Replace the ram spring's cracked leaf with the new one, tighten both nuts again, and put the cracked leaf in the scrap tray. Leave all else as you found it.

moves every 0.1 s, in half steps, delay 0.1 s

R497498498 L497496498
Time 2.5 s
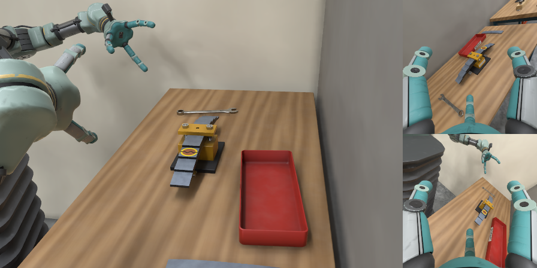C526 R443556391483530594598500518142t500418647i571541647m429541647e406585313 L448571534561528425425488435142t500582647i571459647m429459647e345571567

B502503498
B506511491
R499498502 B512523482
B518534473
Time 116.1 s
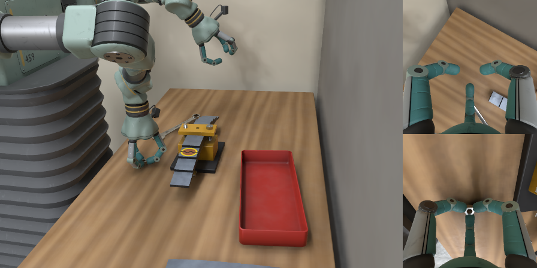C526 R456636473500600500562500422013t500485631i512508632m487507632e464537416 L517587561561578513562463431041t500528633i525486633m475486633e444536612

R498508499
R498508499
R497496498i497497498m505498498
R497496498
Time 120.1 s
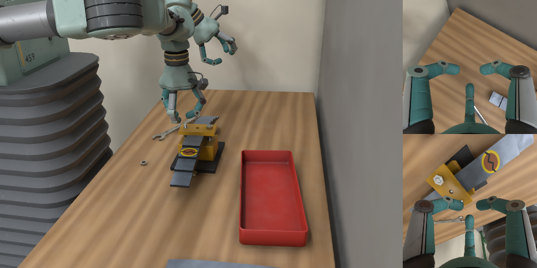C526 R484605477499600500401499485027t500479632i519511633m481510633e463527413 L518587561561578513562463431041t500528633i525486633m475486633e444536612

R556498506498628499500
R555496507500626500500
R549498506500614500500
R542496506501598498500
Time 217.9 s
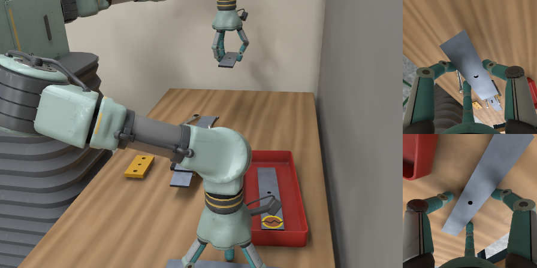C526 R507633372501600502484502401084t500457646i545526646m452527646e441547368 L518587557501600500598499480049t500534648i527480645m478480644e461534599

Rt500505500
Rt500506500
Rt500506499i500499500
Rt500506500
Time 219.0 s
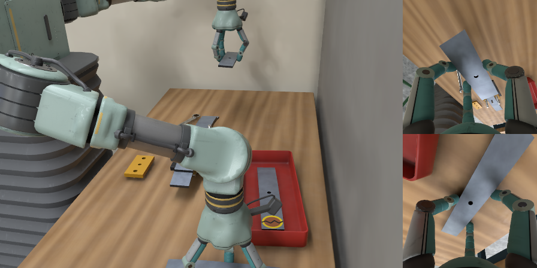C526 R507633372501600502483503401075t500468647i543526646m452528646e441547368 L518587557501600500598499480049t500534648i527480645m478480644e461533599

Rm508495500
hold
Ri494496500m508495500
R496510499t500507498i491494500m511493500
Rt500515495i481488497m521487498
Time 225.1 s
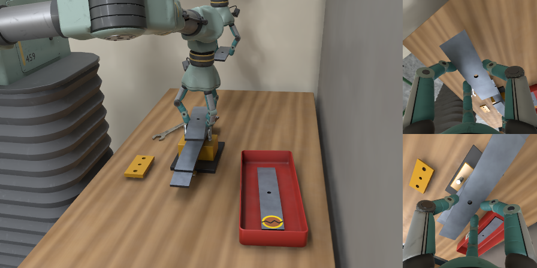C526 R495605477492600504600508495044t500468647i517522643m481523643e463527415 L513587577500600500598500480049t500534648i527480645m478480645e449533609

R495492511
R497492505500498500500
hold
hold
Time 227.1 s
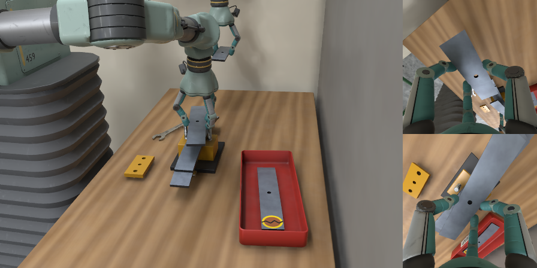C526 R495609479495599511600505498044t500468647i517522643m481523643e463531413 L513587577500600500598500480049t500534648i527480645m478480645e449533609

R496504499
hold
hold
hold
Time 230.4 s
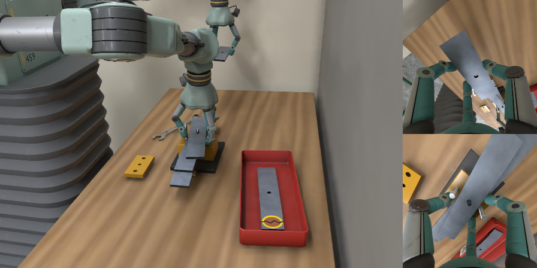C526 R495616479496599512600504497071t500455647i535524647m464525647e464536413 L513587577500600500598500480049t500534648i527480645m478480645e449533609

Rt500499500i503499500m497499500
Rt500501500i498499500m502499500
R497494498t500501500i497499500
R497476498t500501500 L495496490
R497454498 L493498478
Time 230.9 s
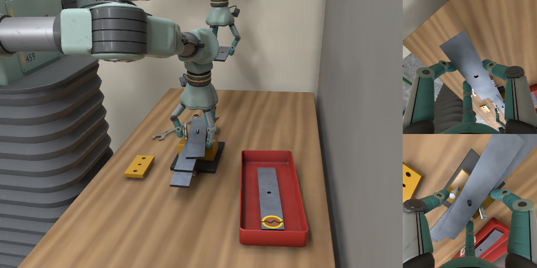C526 R495617479496599512600504497086t500449647i544526647m456525646e464536413 L513587577500600500598500480049t500534648i527480645m478480645e449533609

R497430491498506499500 L488500464498498499500
R497420479497516498500 L486502452499496497500
R493434455496536495500 L483506439
R492460432493556493500 L480508428499496497500
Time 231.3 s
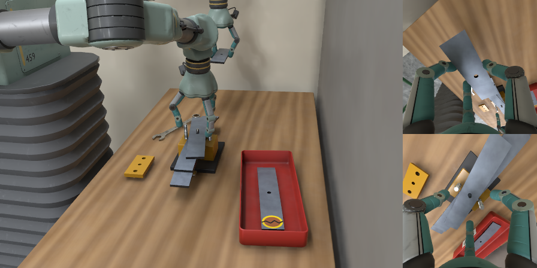C526 R495607478497599511600504494085t500450647i544525647m456525646e463529411 L512588572501600500598499481049t500534648i527480645m478480645e450534608

R490484412492572490500 L478512414498496499500
R490492405493580488500 L475514403498494499500
R490494402495582485500 L473516392499494497500
R490492402498582484500 L472518386498494496500
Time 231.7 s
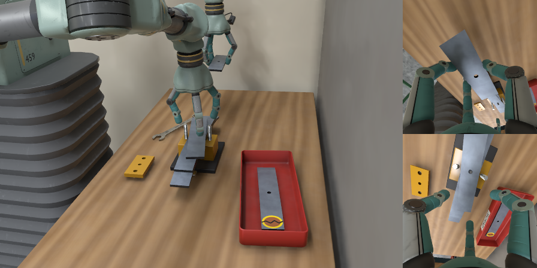C526 R494602464506600506590497456085t500450647i544525647m456525646e459524400 L509590558502600500599498483049t500534648i527480645m478480645e455536605

R490488402500582481500 L471518383498494496500
R488484401503582481500 L470518385498492496500
R490480402506582480500 L468518384
R490478402509582479500 L469518382497494498500
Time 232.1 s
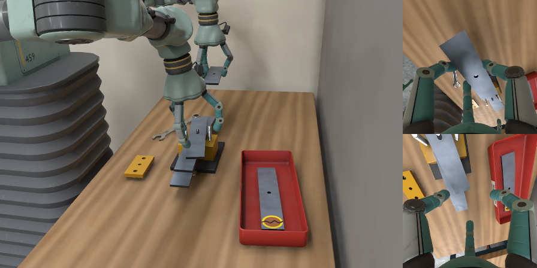C526 R493600447518598500557489418085t500450647i543525647m456525646e453522386 L504595538504600500599496487049t500534648i527480645m478480645e463539597

R490476402510582478500 L469518382497494498500
R490476402513580477500 L471518383497492498500
R490476402514580475500 L471518383498492496500
R490478402517578473500 L470518385498494496500
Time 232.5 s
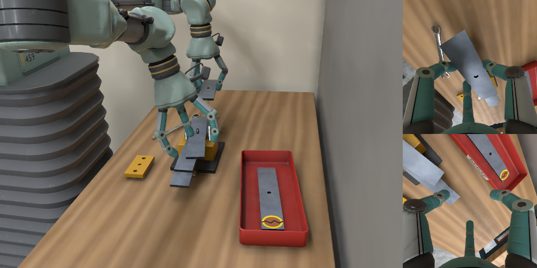C526 R492597429530595494509491401085t500450647i543525647m456525646e444521372 L499599517505600499599495491049t500534648i527480645m478480645e472544584

R489478404519578472500 L472518393498494496500
R489478404521576471500 L475514403
R489476404524574470500 L478512416498494499500
R491476404525572469500 L481510430498496499500
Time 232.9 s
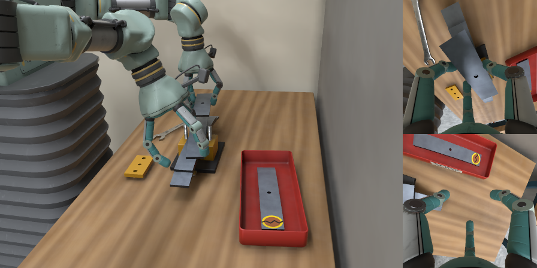C526 R491593412541590487461505408085t500450647i543525647m456525646e432524360 L495603498507600498600493495049t500534648i527480645m478480645e480548568

R490476402528572468500 L484506444498496499500
R491478408529570466500 L488502456
R490478417528562468500 L491500470
R493482431523552472500 L494500484
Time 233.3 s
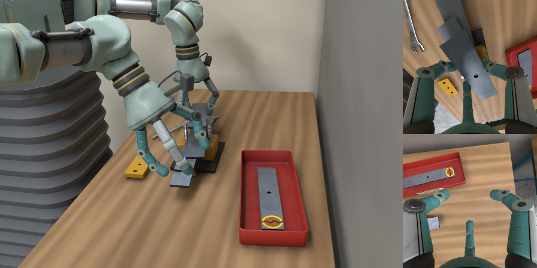C526 R490589394551584482429529436085t500450647i543525647m456525646e418529349 L493605486508600498600492498049t500534648i527480645m478480645e483550557

R494486451518536480500 L496498495
R496490469512522486500
R497492486505512492500
hold
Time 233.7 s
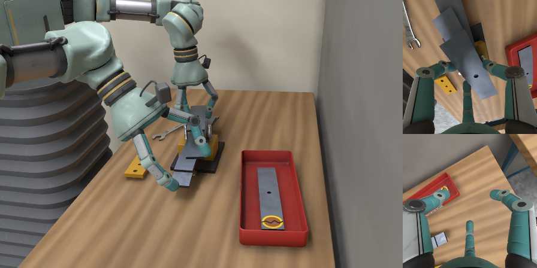C526 R489587383557579478421546460085t500450647i543525647m456525646e409533344 L492605484508600498600492498049t500534648i527480645m478480645e484551555

hold
hold
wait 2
R500498507 L498496506
hold
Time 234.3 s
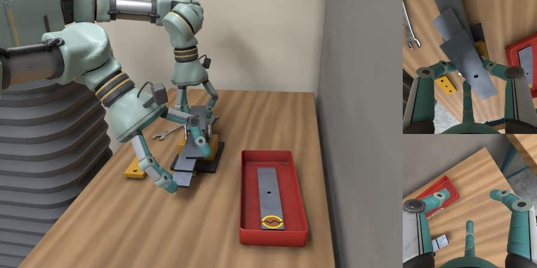C526 R489586382558578477421548463085t500450647i543525647m456525646e408534344 L492605484508600498600492498049t500534648i527480645m478480645e484551555

R500498507
hold
L498496503
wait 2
L497502501500498500500
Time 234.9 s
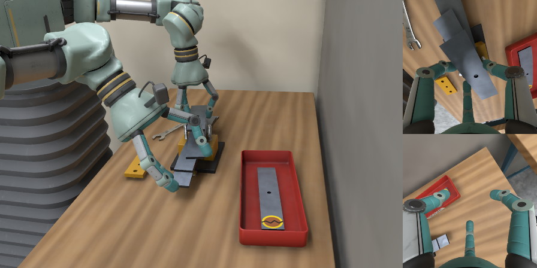C526 R490587383558578477421548463085t500450647i543525647m456525646e409534344 L492605485508600498600492498049t500534648i527480645m478480645e484551556

L497510501
L496522502
L496530502500498500500
L496528502
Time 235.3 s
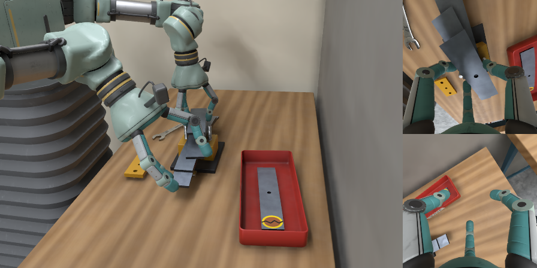C526 R490587383558578477421548463085t500450647i543525647m456525646e409534344 L492608485507600498600493499049t500534648i527480645m478480645e483552556

L497520501
L497510501
hold
hold
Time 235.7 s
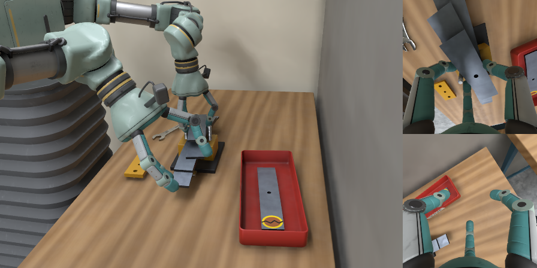C526 R490587383558578477421548463085t500450647i543525647m456525646e409534344 L492613484507600498600493499049t500534648i527480645m478480645e483555555

hold
L499496502
L499500502499502502500
L499502502
L498504503
L498506503
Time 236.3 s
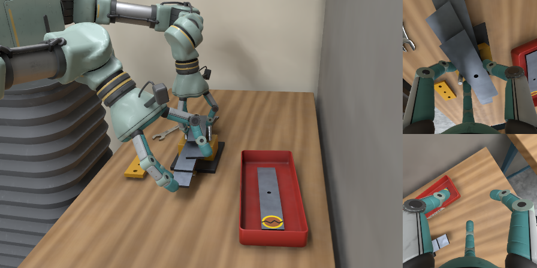C526 R490587383558578477421548463085t500450647i543525647m456525646e409534344 L492613484507600498600493499049t500534648i527480645m478480645e483556555

L498506503498500499500
L499506502
L499496502
hold
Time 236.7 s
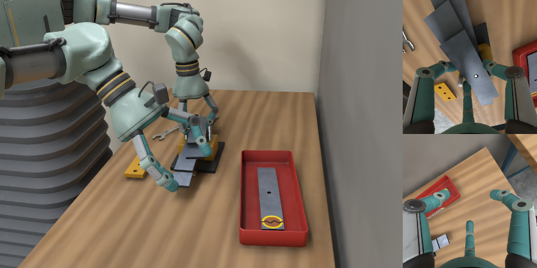C526 R490587383558578477421548463085t500450647i543525647m456525646e409534344 L492614484507600498600493499049t500534648i526480645m478480645e482557556

hold
hold
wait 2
L499494502
L499490502
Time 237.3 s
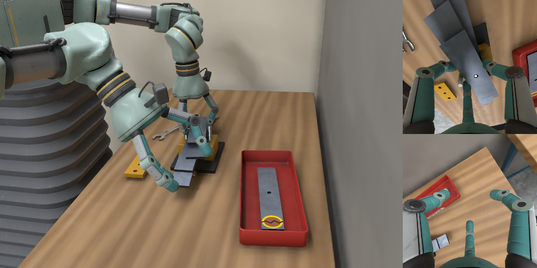C526 R490587383558578477421548463085t500450647i543525647m456525646e409534344 L492614484507600498600493499049t500534648i527480645m478480645e482557556

L499486502
L499482502
hold
L496490502
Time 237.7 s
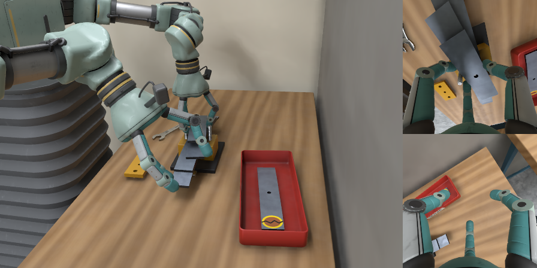C526 R490587383558578477421548463085t500450647i543525647m456525646e409534344 L492613484507600498600493499049t500534648i527480645m478480645e483556556

hold
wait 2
L499498502
L499500502
hold
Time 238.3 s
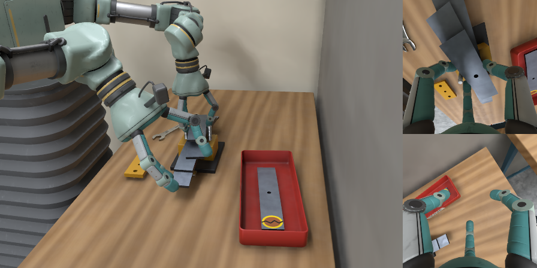C526 R490587383558578477421548463085t500450647i543525647m456525646e409534344 L492612484507600498600493499049t500534648i527480645m478480645e483555556

hold
hold
L497496501499500502500
L497498501
L497502501501500503500
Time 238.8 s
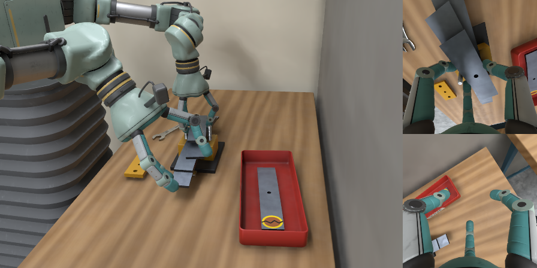C526 R490587383558578477421548463085t500450647i543525647m456525646e409534344 L492613484506600497600494499049t500534648i527480645m478480645e483556556

L496504502
L496506502
L496506502
L497506501
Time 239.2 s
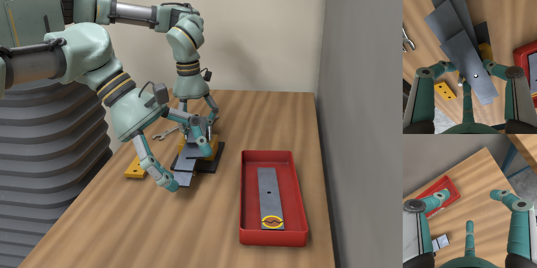C526 R490587383558578477421548463085t500450647i543525647m456525646e409534344 L492614484505600498600495499049t500534648i527480645m478480645e483556555

L499496502
L499494502
hold
hold
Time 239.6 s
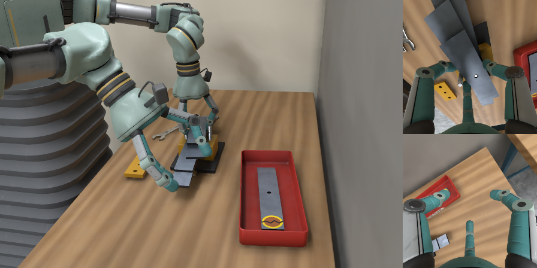C526 R490587383558578477421548463085t500450647i543525647m456525646e409534344 L492614484505600498600495499049t500534648i527480645m478480645e483556555

hold
hold
L496492502
L496490502
L499486502
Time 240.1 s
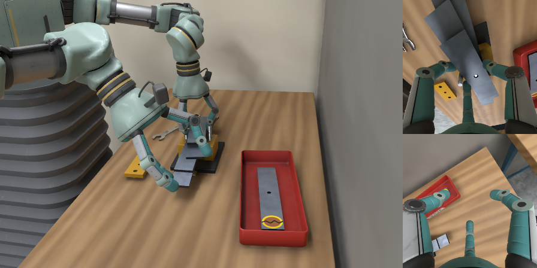C526 R490587383558578477421548463085t500450647i543525647m456525646e409534344 L492614484505600498600495499049t500534648i527480645m478480645e483556555

L499484502
hold
hold
hold
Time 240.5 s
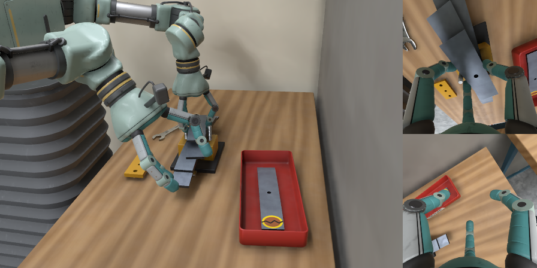C526 R490587383558578477421548463085t500450647i543525647m456525646e409534344 L492613484505600498600495499049t500534648i527480645m478480645e483555555

hold
L499496502499500497500
L499498502
L498498503499500497500
L498498503499500497500
L498496503
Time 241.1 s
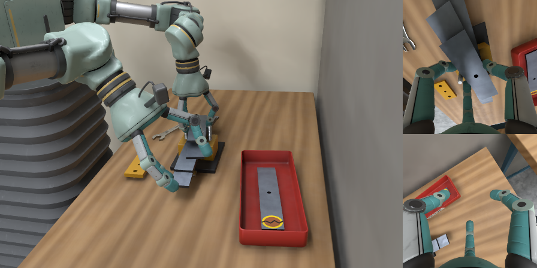C526 R490587383558578477421548463085t500450647i543525647m456525646e409534344 L492613484506600498600494499049t500534648i527480645m478480645e483555555

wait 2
L499496502
L499500502
L499504502499500502500
L496506502
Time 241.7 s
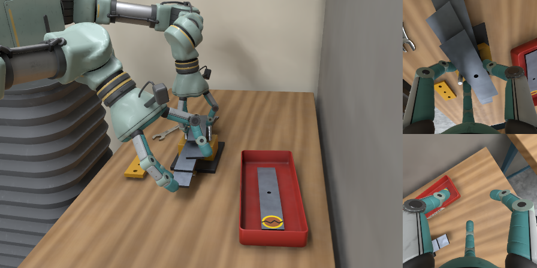C526 R490587383558578477421548463085t500450647i543525647m456525646e409534344 L492613484507600498600493499049t500534648i527480645m478480645e483556556

L496506502
L498504503
L499506502
L499496502
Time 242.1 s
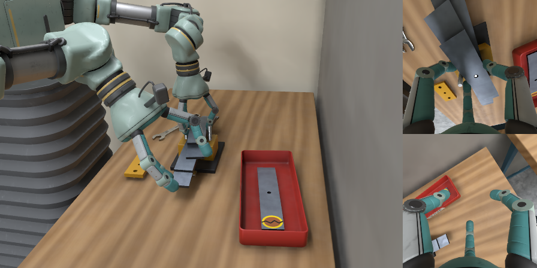C526 R490587383558578477421548463085t500450647i543525647m456525646e409534344 L492614484506600498600494499049t500534648i526480645m478480645e482557556

hold
L499494502
hold
hold
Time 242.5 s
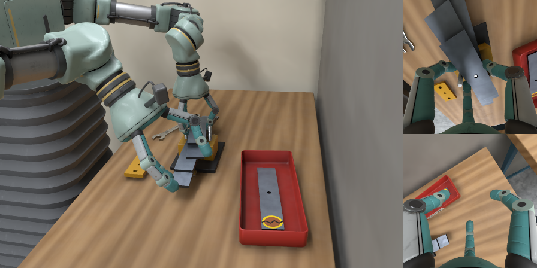C526 R490587383558578477421548463085t500450647i543525647m456525646e409534344 L492614484506600498600494499049t500534648i527480645m478480645e483556556

hold
L499492502
L499490502
L499486502
L499484502
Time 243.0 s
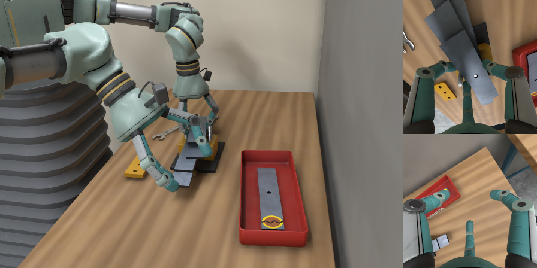C526 R490587383558578477421548463085t500450647i543525647m456525646e409534344 L492614484506600498600494499049t500534648i527480645m478480645e483556556

L496486502
hold
hold
hold
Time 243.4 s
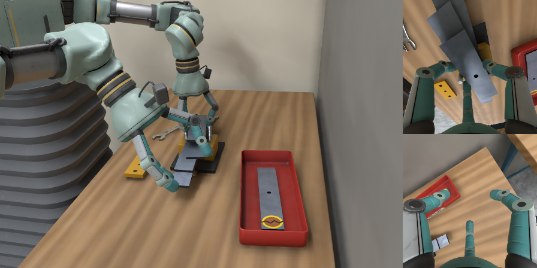C526 R490587383558578477421548463085t500450647i543525647m456525646e409534344 L492612484506600498600494499049t500534648i527480645m478480645e483555556

L499498502
L501500503501500498500
hold
hold
hold
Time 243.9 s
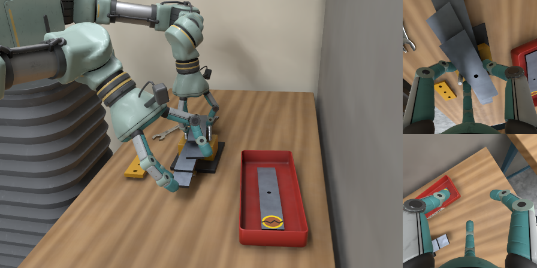C526 R490587383558578477421548463085t500450647i543525647m456525646e409534344 L492613484507600498600493499049t500534648i527480645m478480645e483555556

L497496501
L497498501498500499500
L496502499
L496504502497500501500
L496504502
L498504503
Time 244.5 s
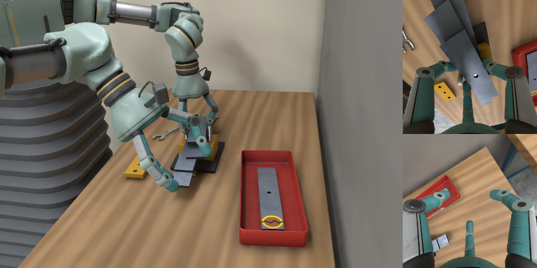C526 R490587383558578477421548463085t500450647i543525647m456525646e409534344 L492614484507600497600493499049t500534648i527480645m478480645e483556556

L497506501
L499496502
hold
hold
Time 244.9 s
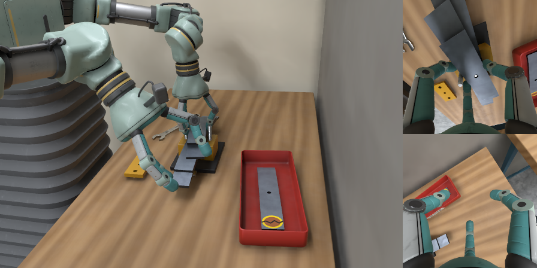C526 R490587383558578477421548463085t500450647i543525647m456525646e409534344 L492614484506600498600494499049t500534648i527480645m478480645e482557556

hold
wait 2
L496494502t500475490i497512498m504517496
Lt500490497i499504500m502505499
Lt500501500i501500500m499500500
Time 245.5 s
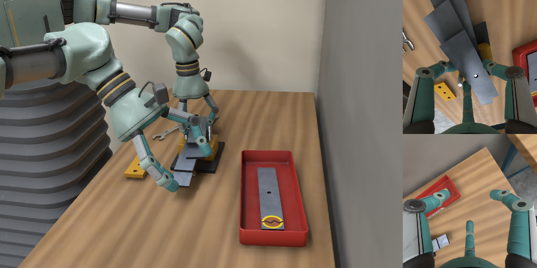C526 R490587383558578477421548463085t500450647i543525647m456525646e409534344 L492614484506600497600494499050t500534648i527480645m478480645e482556556

L499496502t500502500i502499500m498499500
Lt500503500i503499500m497499500
Lt500503500i504499500m496499500
Lt500511499i511496501m488497501
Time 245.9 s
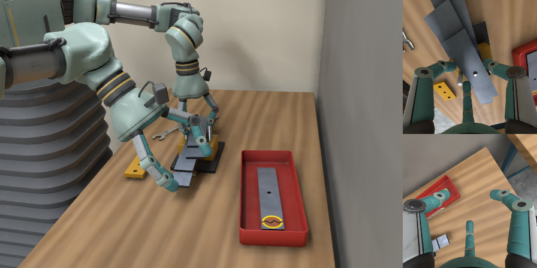C526 R490587383558578477421548463085t500450647i543525647m456525646e409534344 L492614484507600497600493499055t500538648i529478645m476478645e482556556

Lt500513499i514495501m484496501
Lt500510499i511497501m485497501
hold
Lt500501500
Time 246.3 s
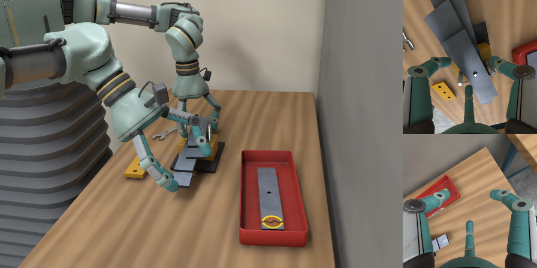C526 R490587383558578477421548463085t500450647i543525647m456525646e409534344 L492614484507600497600493499081t500550647i541475646m460475646e482556556

L498494503m498500500
L498476503i501500500
L498456499t500503500i504498501m495498501
L497438483502504501500t500512500i512494501m488494501
